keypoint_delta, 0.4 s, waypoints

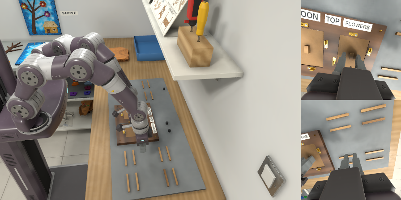R -10 803 656, 7 100 1, 16 0 -99, 15. L -49 863 848, 14 99 2, 17 0 -99, 32. Base. Camera 1709, 2 62 78, 100 -3 0

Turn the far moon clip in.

R502513603514499499483501501 L472450614492500494491500503 B500500500
